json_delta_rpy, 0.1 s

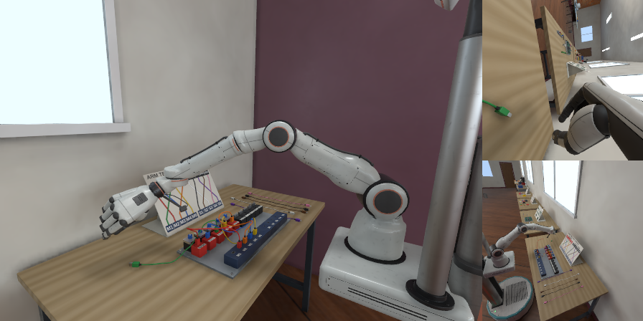R 837 408 130, 66 26 -70, -27 96 10, 8, tips 22 45 176, 22 88 178, 9 62 105, -14 57 93, -31 56 84. Base. Camera 72 791 533, 52 -83 -19, -85 -53 2

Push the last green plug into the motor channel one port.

{"arm": {"position": {"x": -7.3, "y": -4.5, "z": -1.7}}}
